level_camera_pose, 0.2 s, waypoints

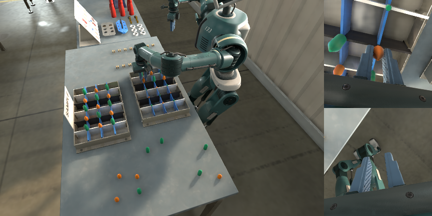R 76 727 1377, 0 100 0, 34 0 94, 24. L -114 808 915, 0 100 0, -96 0 -29, 17. Base. Camera 898, 0 76 65, 100 0 0
R519682594500600500534500594024 L471702479500600500404500471017 B500500500

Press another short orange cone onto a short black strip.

L471703478500600500404500471000
